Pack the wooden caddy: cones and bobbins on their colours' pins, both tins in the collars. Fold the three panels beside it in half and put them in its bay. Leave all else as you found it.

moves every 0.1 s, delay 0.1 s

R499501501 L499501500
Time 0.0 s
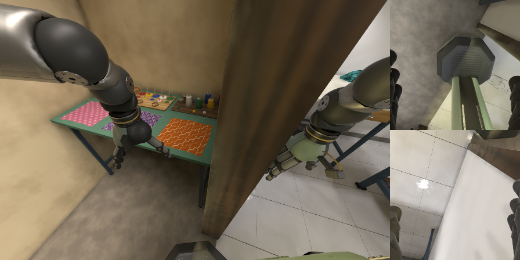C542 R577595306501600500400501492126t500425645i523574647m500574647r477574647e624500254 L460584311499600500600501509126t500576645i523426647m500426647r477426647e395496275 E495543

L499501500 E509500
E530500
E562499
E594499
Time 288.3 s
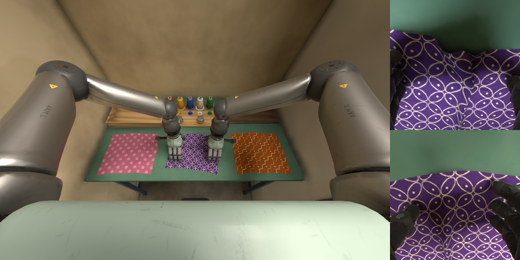C556 R528667328500600498495498400085t500448645i523551647m500551646r477551647e586551320 L475670333500600499505501600124t500573645i523431647m500430646r477430647e420552320 E500556

Li500499500
Lt500502500i500499500m500497500r500497500
Li500498500
Lt500501501
Lt500500501
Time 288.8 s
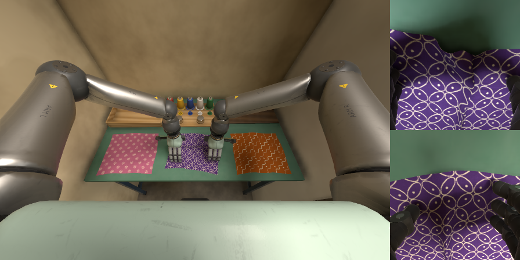C556 R528667328500600498495498400085t500448645i523551647m500551646r477551647e586551320 L475670333500600499505501600126t500573645i523425646m500426646r477426646e419552320 E500556

Li500501500
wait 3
Lt500502499
R499502500501499500500
R499503499 Lt500503499
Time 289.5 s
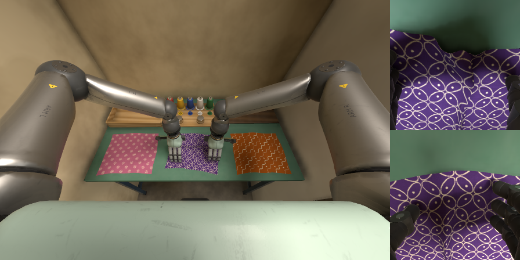C556 R528667328500600498495498400085t500448645i523551647m500551646r477551647e586551320 L475670333500600500505500600126t500572646i523426647m500426646r477426647e419552320 E500556

R500504499
R500504499 Lt500504498
hold
R500502500 Lt500504498
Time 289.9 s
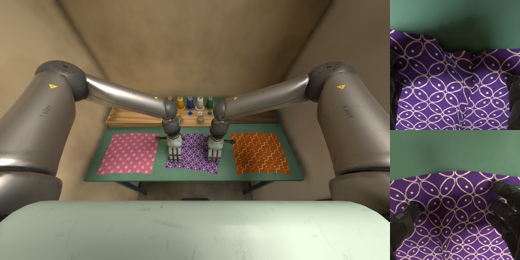C556 R527668328500600499496499400085t500448645i523551647m500551646r477551647e586552320 L475670333500600500505500600126t500573646i523426646m500426646r477426647e419552320 E500556

R500501500501500500500
Lt500503499
hold
hold
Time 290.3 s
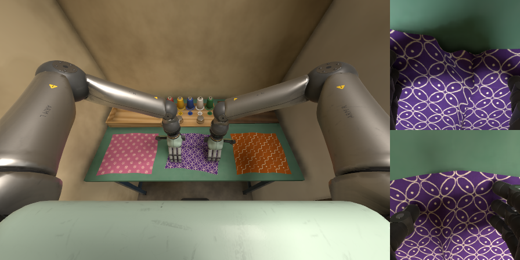C556 R527669328500600500496500400085t500448645i523551647m500551646r477551647e586552320 L475670333500600499505501600126t500575645i523426646m500426646r477426647e419552320 E500556

R500502499
R500503499
R500504499
R500503500
R500503500
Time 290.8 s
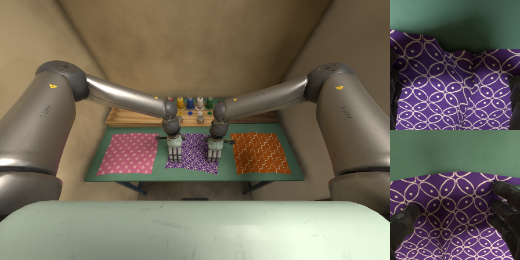C556 R527670328500600500496500400085t500448645i523551647m500551646r477551647e585553320 L475670333500600499505501600126t500575645i523426646m500426646r477426647e419552320 E500556

R500503499 Lt500501500
R500504499
R500504499
hold
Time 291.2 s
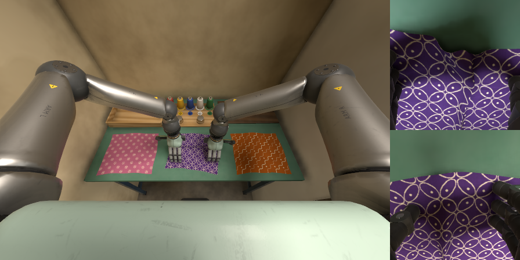C556 R527670329500600499496499400085t500448645i523551646m500551646r477551647e585554320 L475670333500600500505500600126t500575645i523426646m500426646r477426647e419552321 E500556

Rt500502500i500498500m500498500r500498500
Rt500504500i500497500m500497500
R500503499t500512499i500493500m500493500r500494500 Lt500502499
Rt500520499i500490500m500490500r500490500
Rt500523498i500487500m500488500r500488500
Rt500521498i500487500m500488500r500488500
Rt500517497i500486499m500487499r500487499
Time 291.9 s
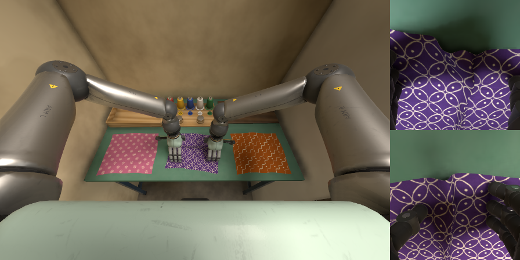C556 R527670329500600499496499400065t500461645i523545646m500543646r477544646e585554320 L475670333500600500505500600126t500575645i523426646m500426646r477426647e419552321 E500556

Rt500509498i500487499m500488499r500488499
Rt500503500i500490500
Rt500496501i500497500m500498500r500498500
Rt500486502i500504501m500506501r500506501 Lt500502499
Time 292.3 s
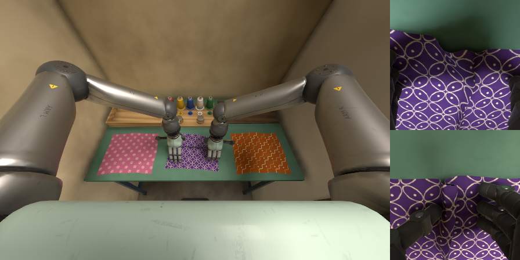C556 R527670328500600499496499400039t500475642i523535646m500532646r477532646e585554320 L475670333500600499505501600126t500576645i523426646m500426646r477426647e419552321 E500556

Rt500481502i500508501m500512501r500511501
Rt500484502i500508501m500512501r500512501
Ri500508501m500511501r500511501
Rt500493500i500508500m500509500r500509500
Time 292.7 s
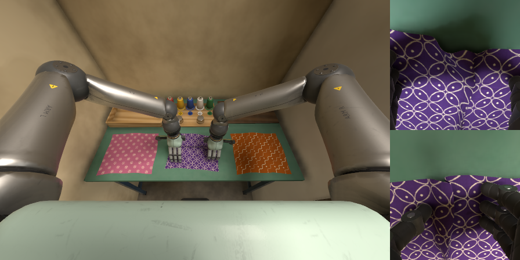C556 R527670329500600499496499400060t500460645i523538646m500538646r477538646e585554320 L475670333500600499505501600126t500576645i523426646m500426646r477426647e419552320 E500556

Rt500495500i500508500m500508500r500508500
Rt500498500i500508500m500507500
hold
Rt500501500i500501501m500501500r500501500
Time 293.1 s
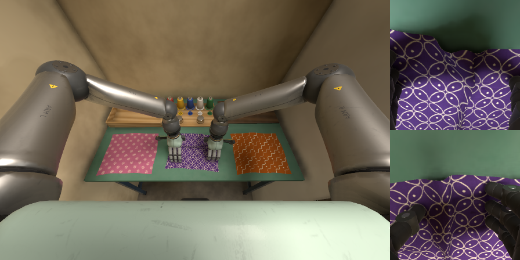C556 R527670329500600499496499400072t500454645i523544646m500544646r477546647e585554320 L475670333500600499505501600126t500576645i523426646m500426646r477426647e419552320 E500556

Rt500504500i500498500m500498500r500498500
Rt500515499i500492500m500492500r500492500
Rt500525495i500487499m500487499r500486499
R501504499t500527494i500484499m500484499r500484499
Rt500519496i500484499m500486499r500486499
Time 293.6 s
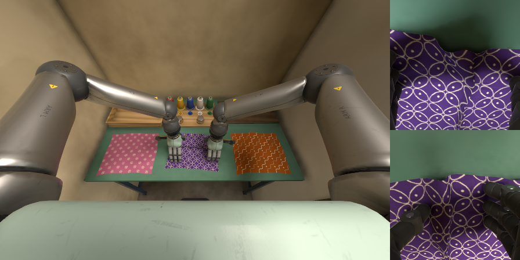C556 R527670328500600499496499400056t500465644i523540646m500539646r477540646e585554320 L475670333500600499505501600126t500576645i523426646m500426646r477426647e420552321 E500556

R501503501t500508499m500490499r500490499 Lt500501500
Rt500497502i500491500m500498500r500498500
Rt500486504i500499501m500507501r500506501
Rt500480503i500504500m500512501r500510501
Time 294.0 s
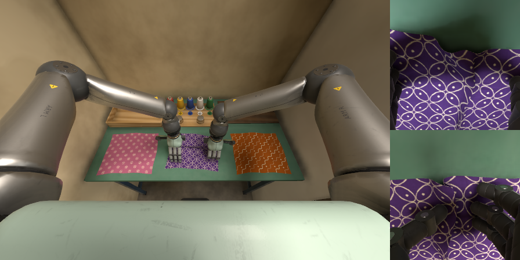C556 R527670328500600498496498400027t500481641i523533646m500526645r477527645e585554320 L475670333500600499505501600126t500576645i523426646m500426646r477426647e420552321 E500556

Rt500482502i500505500m500510501r500509501
hold
Rt500490501i500503501m500505501r500506501
Rt500494501i500503501m500505501 Lt500501499
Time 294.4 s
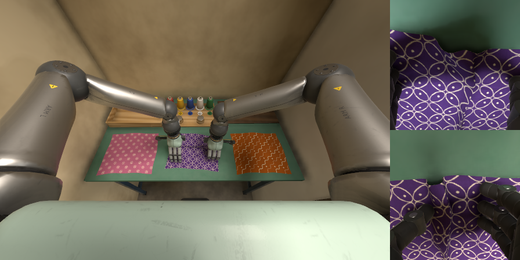C556 R527670329500600499496499400053t500464644i523537646m500535646r477535646e585554320 L475670333500600500505500600126t500576645i523426646m500426646r477426647e419552321 E500556

R500503498t500500501i500501501m500504501r500504501
Rt500502500m500501500r500501500
Rt500508499i500497500m500497500r500497500
Rt500513498i500494499m500494499r500493499
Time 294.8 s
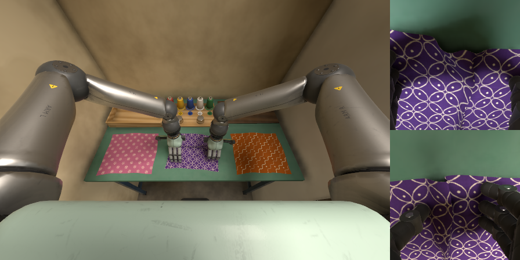C556 R527670329500600499496499400058t500460645i523538646m500536647r477536647e585553320 L475670333500600499505501600126t500576645i523426646m500426646r477426647e419552320 E500556

Rt500518497i500490499m500490499r500490499
Rt500515497i500490499m500490499r500490499
Rt500508498
Rt500501500i500495500m500498500r500497500
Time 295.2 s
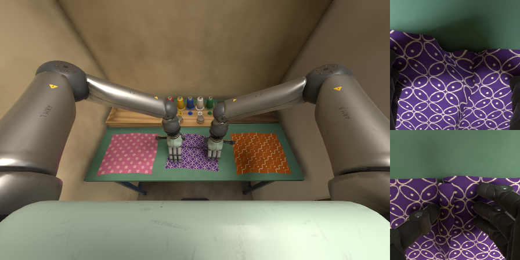C556 R527670328500600499496499400035t500475643i523533646m500528646r477529646e585554320 L475670333500600499505501600126t500576645i523426646m500426646r477426647e420552321 E500556

Rt500492502i500499501m500504501r500503501
Rt500488503i500500501m500507501r500507501
Ri500500501m500507501r500507501
Rm500506501r500507501 Lt500500501
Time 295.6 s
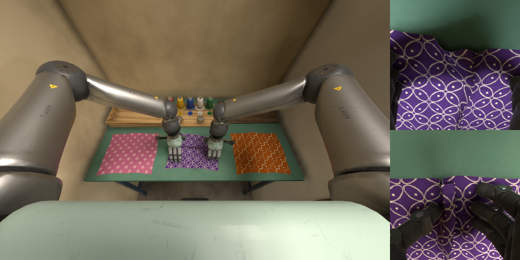C556 R527670328500600499496499400038t500472644i523533646m500528646r477528646e585554320 L475670333500600499505501600126t500576645i523426646m500426646r477426647e420552321 E500556

Rt500495501
Rt500495500m500504500r500505500
Rt500497500i500497500m500502500r500502500
hold
